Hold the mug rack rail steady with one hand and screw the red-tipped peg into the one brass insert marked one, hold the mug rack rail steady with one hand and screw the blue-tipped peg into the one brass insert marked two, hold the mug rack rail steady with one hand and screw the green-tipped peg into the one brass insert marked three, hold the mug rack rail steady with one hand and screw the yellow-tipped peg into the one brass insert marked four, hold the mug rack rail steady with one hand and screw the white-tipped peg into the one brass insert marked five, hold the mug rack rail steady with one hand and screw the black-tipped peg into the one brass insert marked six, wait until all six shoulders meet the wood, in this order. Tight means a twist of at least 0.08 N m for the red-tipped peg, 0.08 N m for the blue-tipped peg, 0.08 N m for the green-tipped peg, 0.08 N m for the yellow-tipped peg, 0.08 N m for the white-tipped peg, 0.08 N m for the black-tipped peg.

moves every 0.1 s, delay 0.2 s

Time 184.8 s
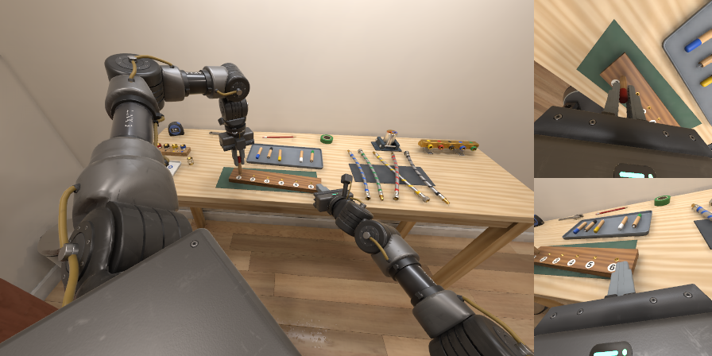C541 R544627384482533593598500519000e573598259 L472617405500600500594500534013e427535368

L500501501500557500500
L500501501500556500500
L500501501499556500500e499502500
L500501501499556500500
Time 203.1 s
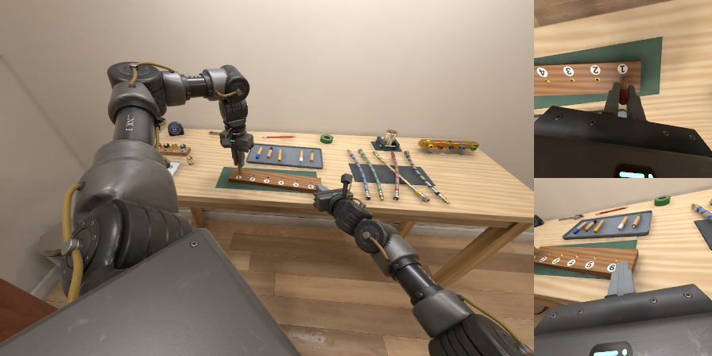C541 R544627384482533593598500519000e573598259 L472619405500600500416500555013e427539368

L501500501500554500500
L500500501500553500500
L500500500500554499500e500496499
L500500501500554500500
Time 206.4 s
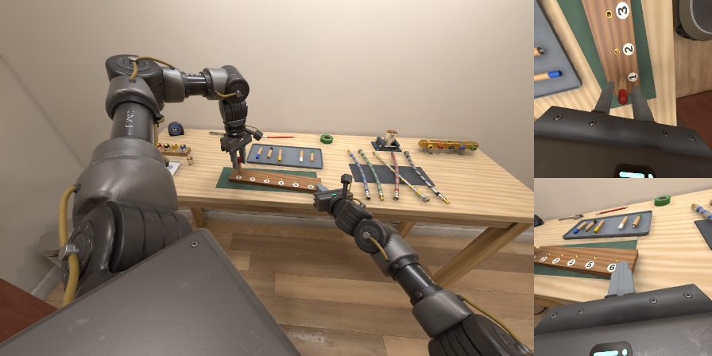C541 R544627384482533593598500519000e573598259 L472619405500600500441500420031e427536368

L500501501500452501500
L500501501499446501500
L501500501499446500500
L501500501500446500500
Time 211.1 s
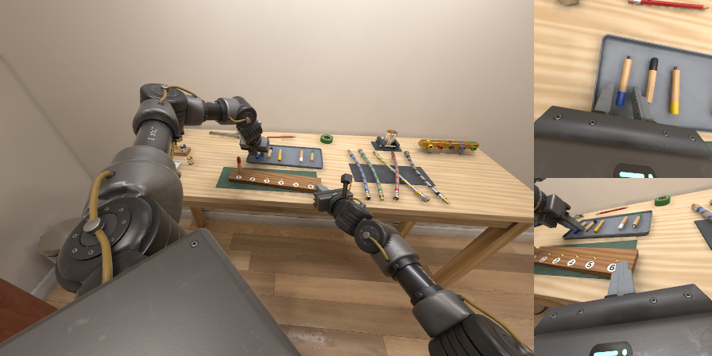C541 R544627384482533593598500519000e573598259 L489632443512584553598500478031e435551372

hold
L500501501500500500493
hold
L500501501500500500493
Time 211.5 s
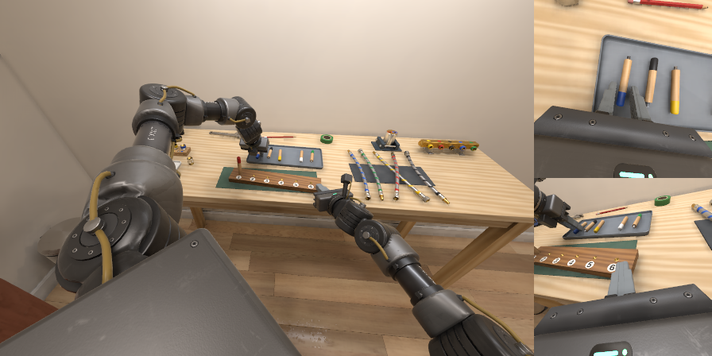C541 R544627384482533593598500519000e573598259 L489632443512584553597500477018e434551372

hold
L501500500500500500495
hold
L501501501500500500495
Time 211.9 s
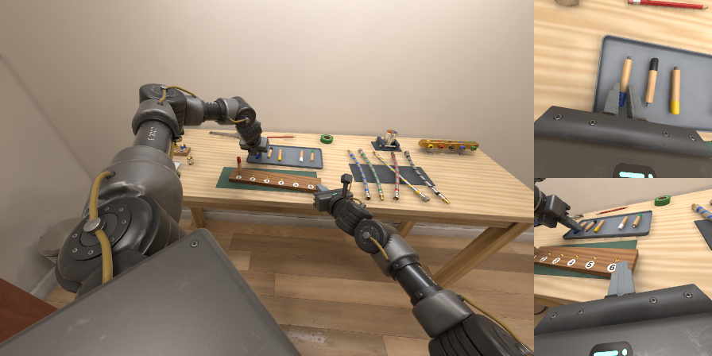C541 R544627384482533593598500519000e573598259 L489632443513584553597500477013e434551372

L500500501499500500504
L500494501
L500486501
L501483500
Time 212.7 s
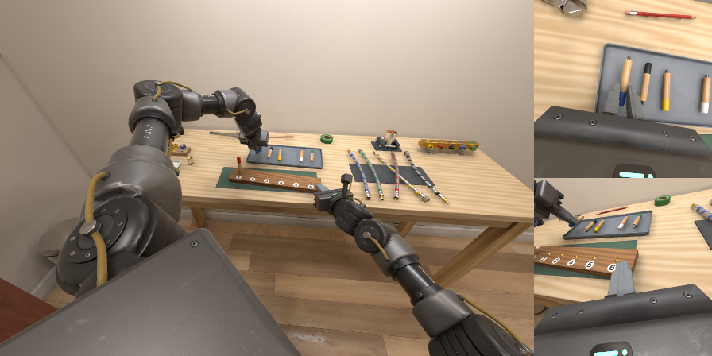C541 R544627384482533593598500519000e573598259 L489624443513584553597500477013e433549372

hold
L500499500500497499500
L500497500500495497500
L501494500500492494500
L501491500500488491500
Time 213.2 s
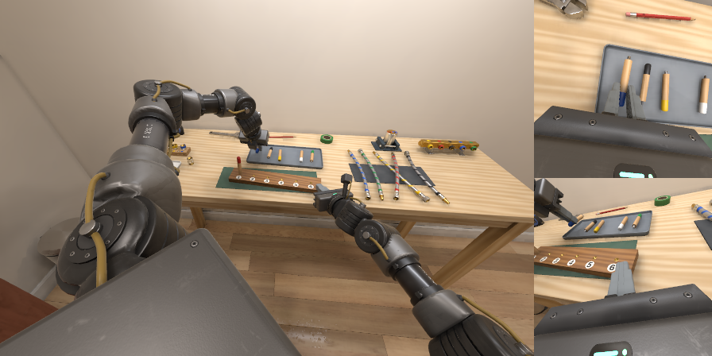C541 R544627384482533593598500519000e573598259 L489624443512584553598499479013e433549372

L501489499500486490500
L500490499500485489500
L500490498500485489500
L500490497500485489500
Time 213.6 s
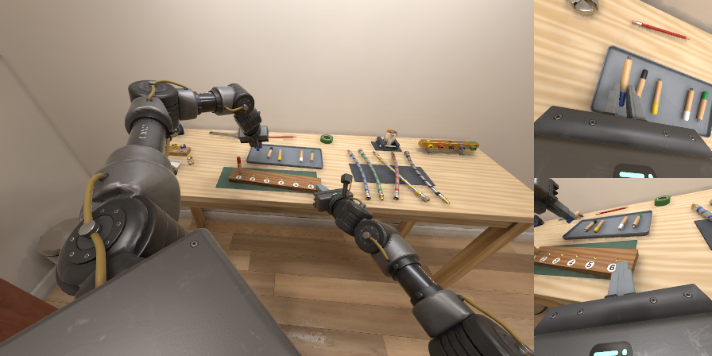C541 R544627384482533593598500519000e573598259 L490620442513582555599488494013e431549371

L501490496500485488500
L500491495499485488500
L500491494499486488500
L500491494500486488500
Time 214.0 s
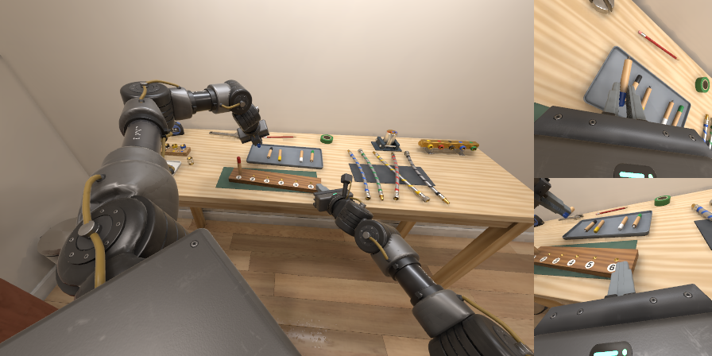C541 R544627384482533593598500519000e573598259 L489616441515580558594471516013e427549370

L500492494500485488500
L500493493499485488500
L500493492499486488500
L500493492499486488500
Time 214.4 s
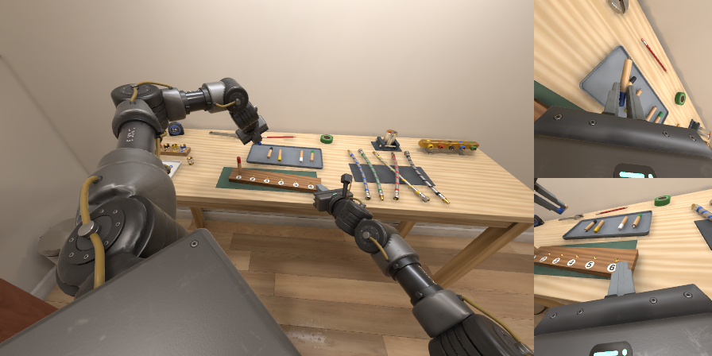C541 R544627384482533593598500519000e573598259 L489612438516578561582455536013e424550368

L500494492499486487500
L500494492499486487500
L499496491499487487500
L500496491499487487500
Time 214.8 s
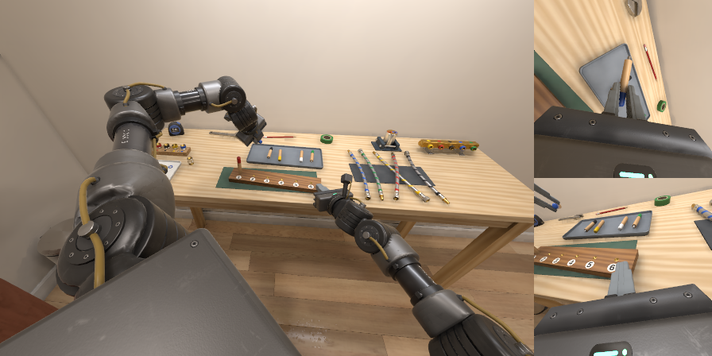C541 R544627384482533593598500519000e573598259 L489609435517576563565443550013e421550367

L500496491499487487500
L500496490498487487500
L500497490498487487500
L500497490499487487500
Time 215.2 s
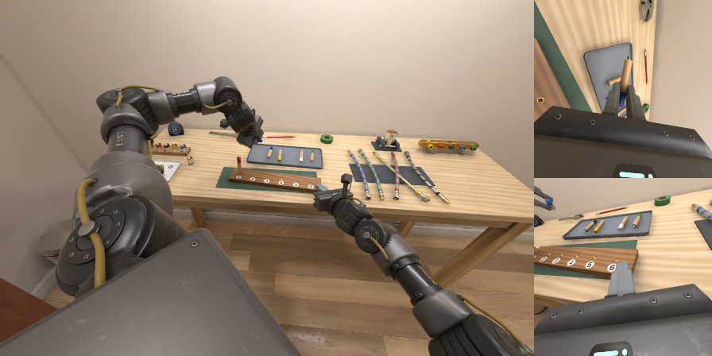C541 R544627384482533593598500519000e573598259 L489606430519573566538433563013e417551366

L499498490499487487500
L499498490498487486500
L500498490498487486500
L500499490498487486500
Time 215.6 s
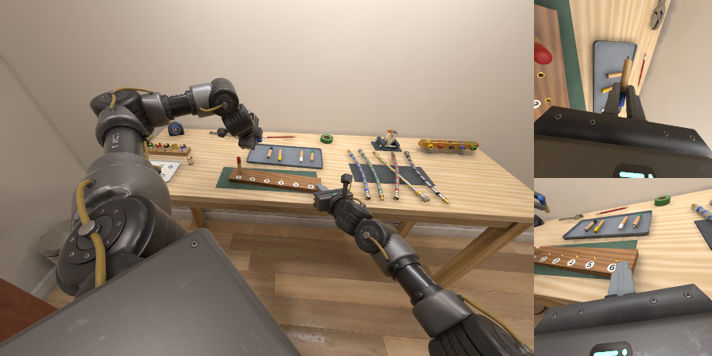C541 R544627384482533593598500519000e573598259 L488604426520570568515429569013e414552364

L500499490499487486500
L499499490499488486500
L499500490498488486500
L500501489498488486500
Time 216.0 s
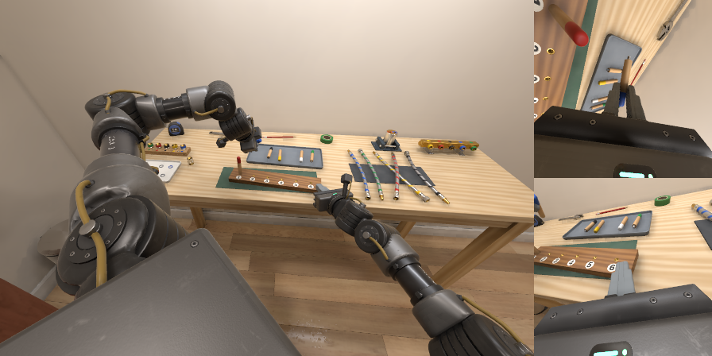C541 R544627384482533593598500519000e573598259 L488603421521567571483431571013e412553363

L500501489498488486500
L500501490498488486500
L499502490498488485500
L500503490498489485500
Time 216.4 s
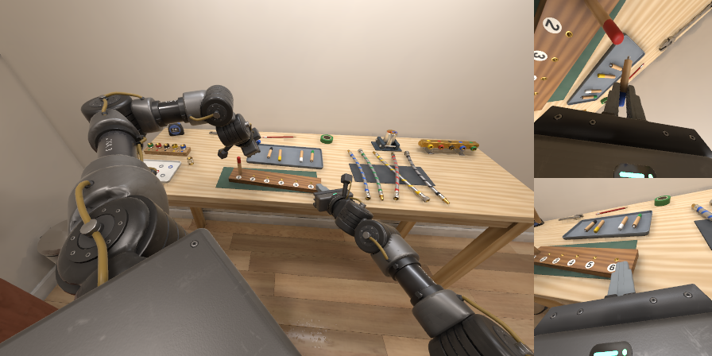C541 R544627384482533593598500519000e573598259 L487603416523565573457440567013e410553362

L500504490498489485500
L500504490498489485500
L500504491498489485500
L500505491497489485500
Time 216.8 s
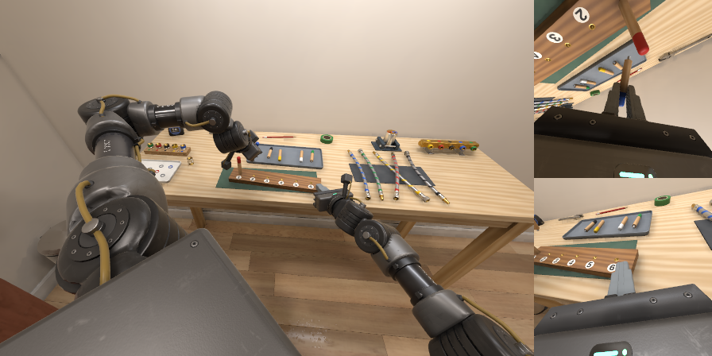C541 R544627384482533593598500519000e573598259 L487604411524562575434454559013e409554361

L499507491497489485500
L499507492498489485500
L500509492498490485500
L500510493497490485500
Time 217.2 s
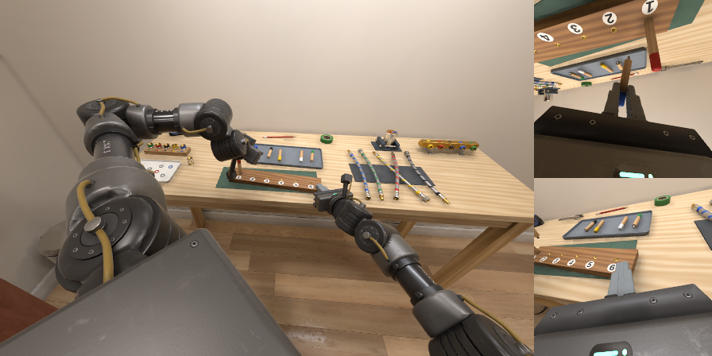C541 R544627384482533593598500519000e573598259 L486606407525559577416473548013e408555361

L500512495498492487500
L500513496499494490500
L500511497499496494500
L500508498
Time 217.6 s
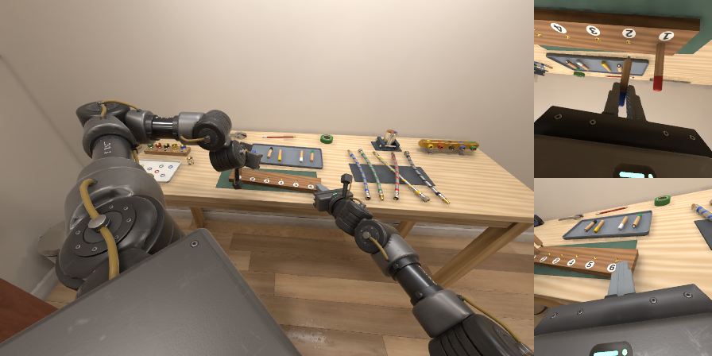C541 R544627384482533593598500519000e573598259 L486610404526556578407494536013e407556360

hold
L500502501
hold
L501501501500500500500
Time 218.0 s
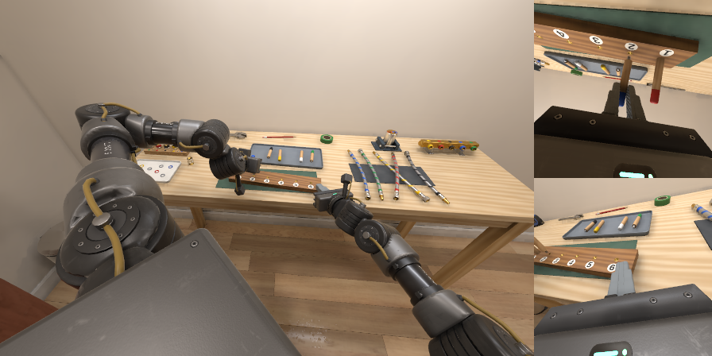C541 R544627384482533593598500519000e573598259 L486613402526556579405499532013e406557359

hold
hold
L500502501500500499500
L500504501
L499504500501500499500
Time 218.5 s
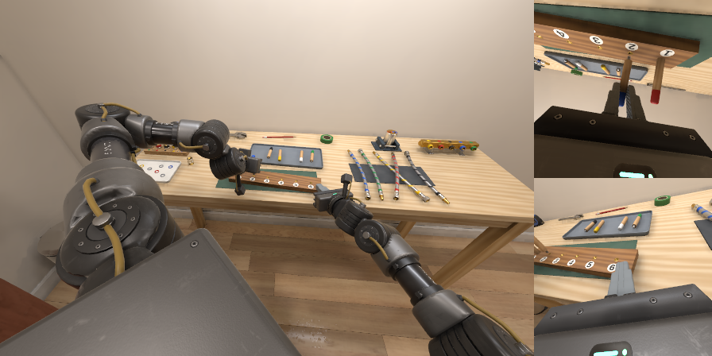C541 R544627384482533593598500519000e573598259 L486613403526555579405499532013e406557359

L500504500
L500504500
L501504501
L501504500499502500500
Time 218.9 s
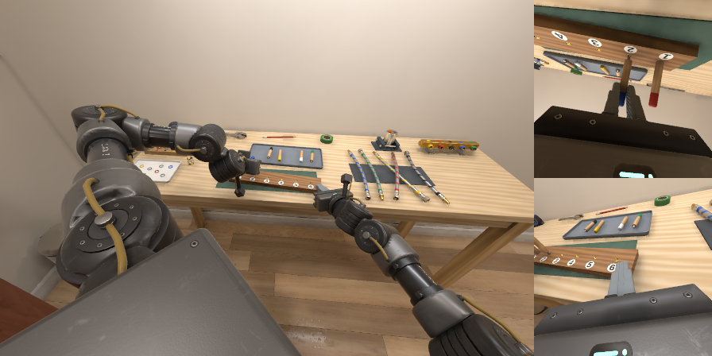C541 R544627384482533593598500519000e573598259 L486615403527554580405500532013e404558358

L501504500499508500500
L500503500499514500500
L500502500499511500500
L500502500499505501500
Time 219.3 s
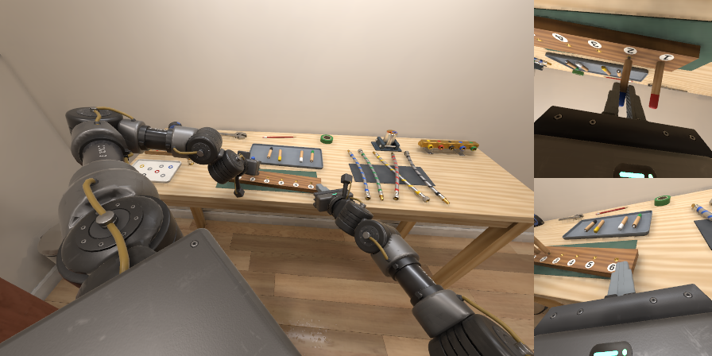C541 R544627384482533593598500519000e573598259 L486615403530554579407500536013e400558355

hold
L501502501
L501502501500500500514
L501502501500500500510
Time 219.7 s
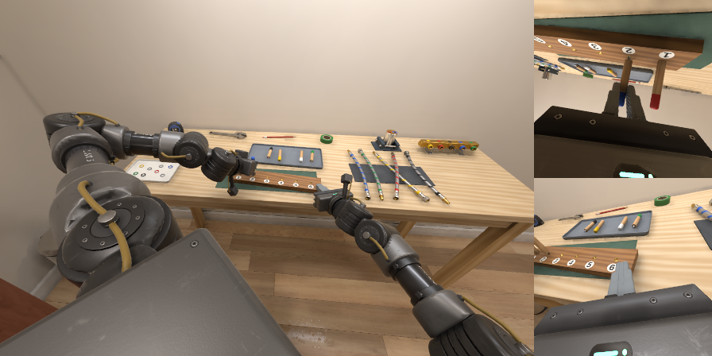C541 R544627384482533593598500519000e573598259 L485615403538554575411500545013e394558350

hold
L501501501
hold
L501501500498500501500
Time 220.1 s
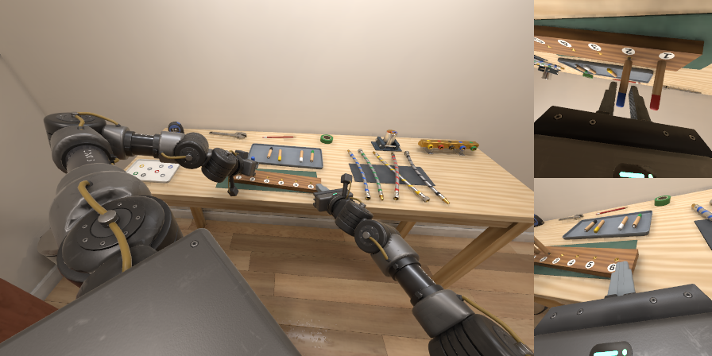C541 R544627384482533593598500519000e573598259 L486616403538554575411500545023e394558350

L501502501495501503500
L502502502491501505500
L501502502487500506500
L500502502485499507500
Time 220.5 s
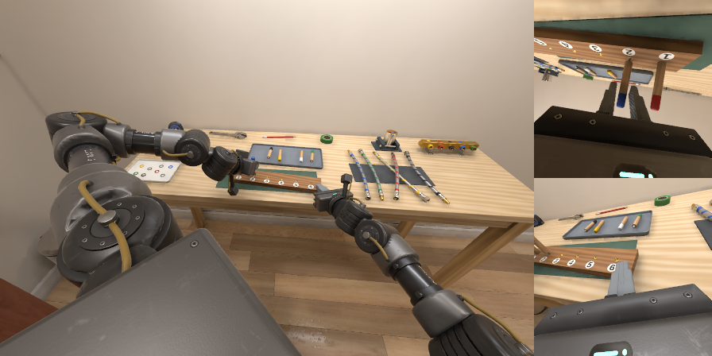C541 R544627384482533593598500519000e573598259 L486616403538557573411500546023e396558351

L500502502484499508500
L500501501483499509500
L500501501483499509500
L500501501483500509500
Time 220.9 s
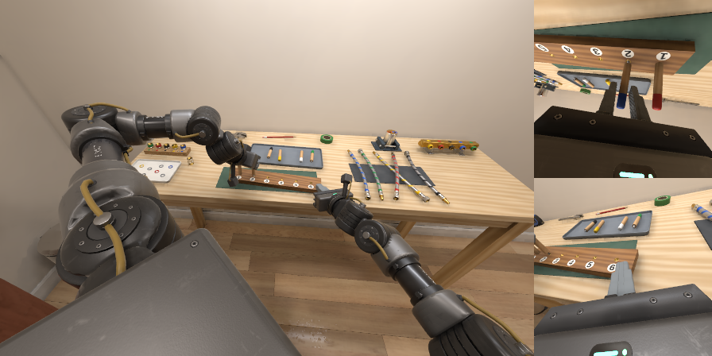C541 R544627384482533593598500519000e573598259 L486616403531574560411501546023e403556357

L501501501483500509500
L501501500483500509500
L501501499484500508500e527486512
L501501499484500508500e528477511
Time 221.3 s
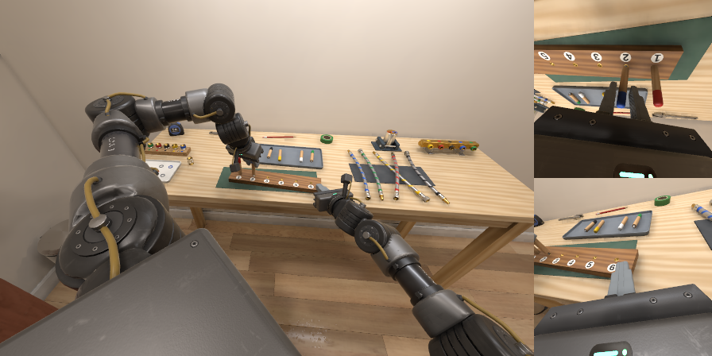C541 R544627384482533593598500519000e573598259 L486616403521590539411500545023e413554364

L500499500484500508500e530472510
L500499501484500508500e530472508
L500499501486500507500
L500499501490500506500e524484505
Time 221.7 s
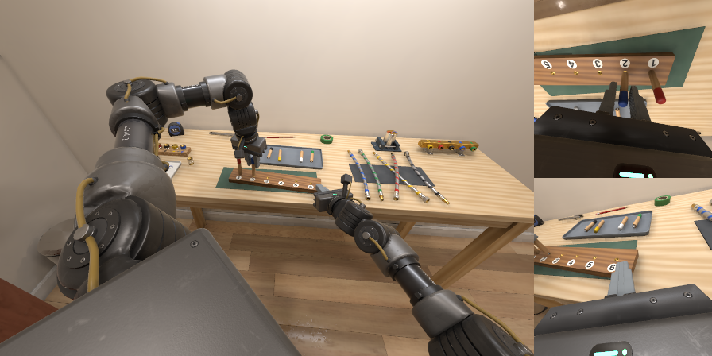C541 R544627384482533593598500519000e573598259 L486617402509598517411501546023e425546369

L500500500493500504500
hold
hold
hold
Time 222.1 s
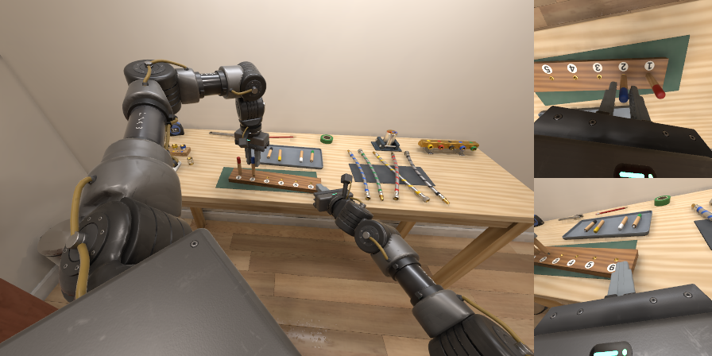C541 R544627384482533593598500519000e573598259 L486616402501600501411500546023e435538371

L500501501499500501500
L499501501499500501493
Le501495499
L500500501500502500500
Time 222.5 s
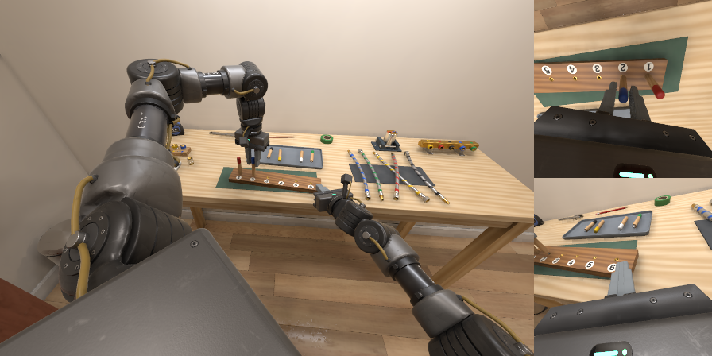C541 R544627384482533593598500519000e573598259 L486616402500600500411500546023e436538371

L501500501500521500494e501491498
L500501501499542500500
L500501501499552500495
L500501501500554500500e501495499
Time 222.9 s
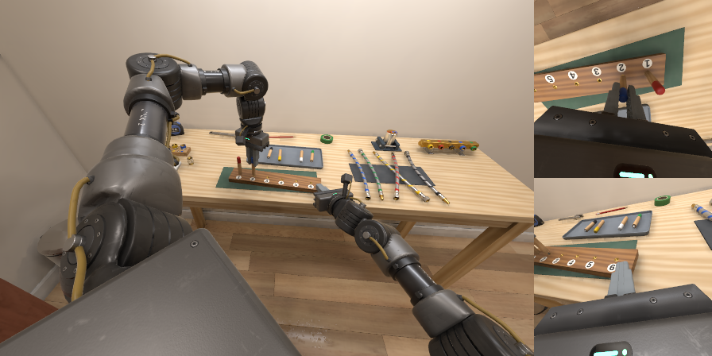C541 R544627384482533593598500519000e573597259 L485616403500600500423500563013e437535371

L500501501500556499495
L500501501500555500500
L501501501500554500500
L500501501499554499500
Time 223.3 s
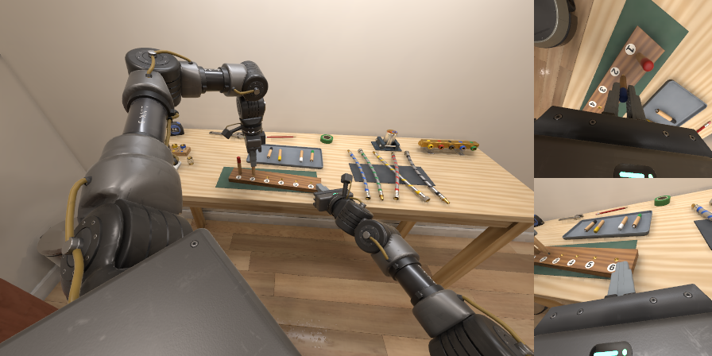C541 R544627384482533593598500519000e573597259 L485616403500600500492500600013e437533370

L500501501499554499500
L500501501499555500500e502494499
L500501501499555500500
L500501501499555500500
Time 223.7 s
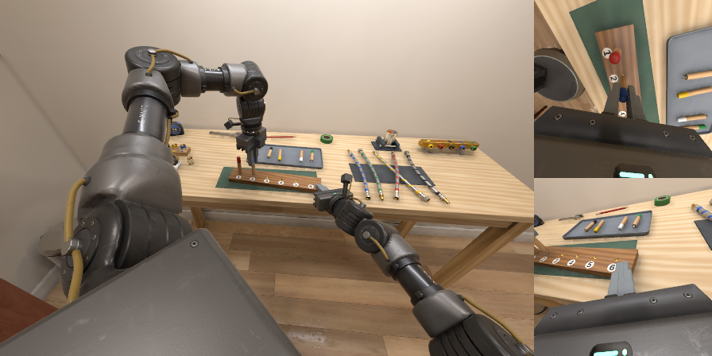C541 R544627384482533593598500519000e573597259 L485616403500600500566500575013e437533370

L500501501499555500500
L500501501499555500500
L500501501499555500500
L500501501499555500500e500501500
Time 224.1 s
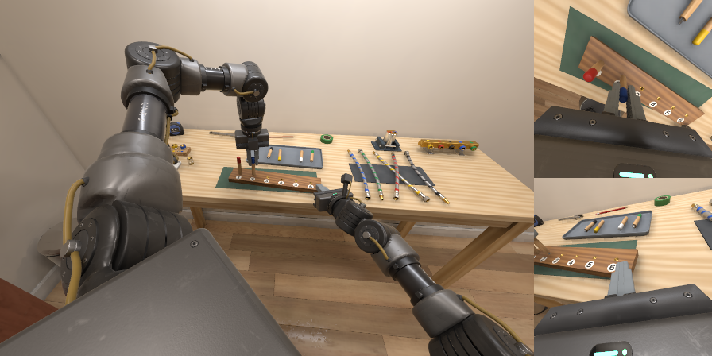C541 R544627384482533593598500519000e573598259 L485616403500600500600500504013e438531370

L500501501499554500500
L500501501499555500500
L500501501499555500500e501501501
L500501501499555500500
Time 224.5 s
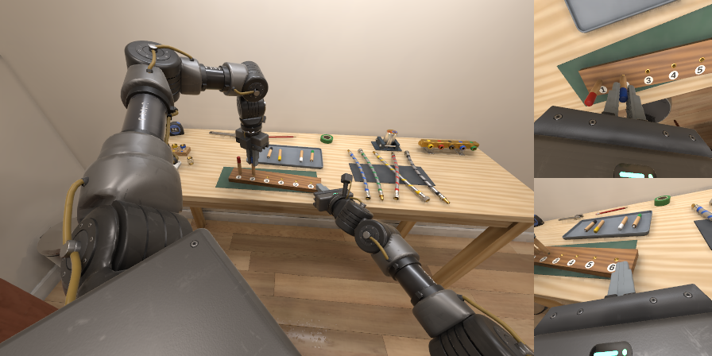C541 R544627384482533593598500519000e573597259 L485616403500600500572500431013e438530369

L500501501499555499500
L500501501499555499500e499501500
L500501501499554500500
L500501501499555500500
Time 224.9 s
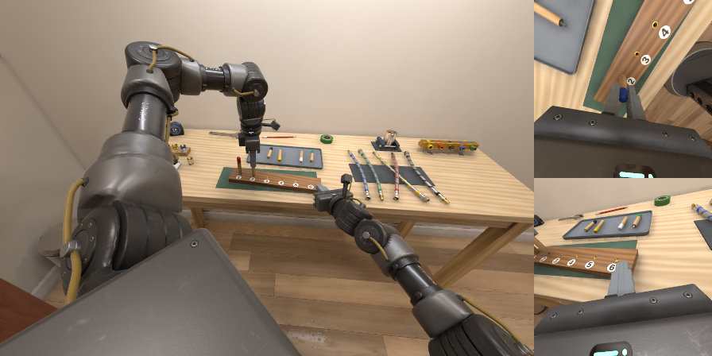C541 R544627384482533593598500519000e573598259 L485616403500600500499500400013e438531370

L500501501499555499500
L500501501499551500500
L500501501499533500500
hold
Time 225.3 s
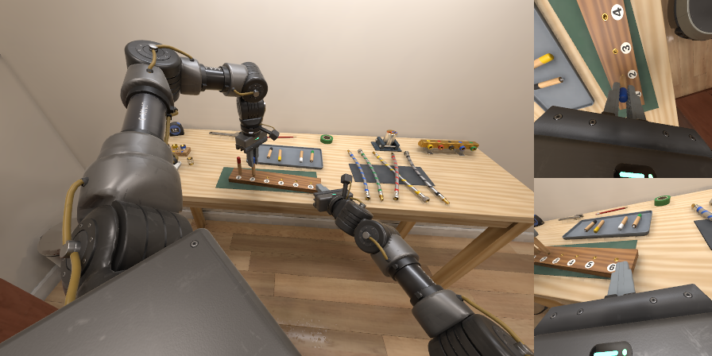C541 R544627384482533593598500519000e573598259 L485616403500600500428500431013e438530369

L500501500
hold
L500501500499500500515
L500501500499499500510
L500501500499495500500
